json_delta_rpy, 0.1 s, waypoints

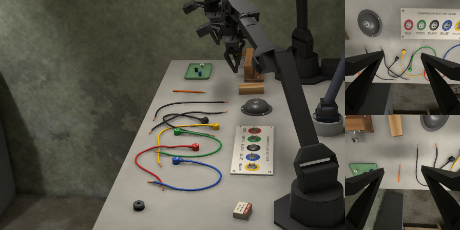R 366 -265 1023, -2 -5 -100, -5 100 -4, 66. L 284 2 1021, -3 -2 -100, 5 100 -2, 66. Camera 166 1687 1659, 17 -89 -43, -98 -16 -6

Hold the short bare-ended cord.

{"right": {"grip": 0.81}, "left": {"grip": 0.82}}
